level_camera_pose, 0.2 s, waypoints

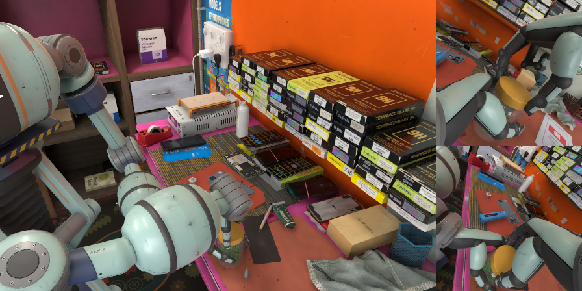R 25 573 530, 1 100 -1, 17 1 98, 54, tips 16 8 125, 24 77 125, 6 78 123, -10 43 56. L 43 629 511, 74 41 -54, -59 2 -80, 45, tips 16 -20 123, 21 -80 125, 5 -80 125, -12 -86 122. Camera 671, 0 53 85, 100 0 0
R506643382501600499517501598054t500500500i500500500m500500500r500500500 L511657378574541446441502420045t500500500i500500500m500500500r500500500

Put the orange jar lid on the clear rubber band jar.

R507644382502600499525501597039t502545489i498481496m499481494 L511658378573542447441501420029t500465489i500514499m500514497r501507500
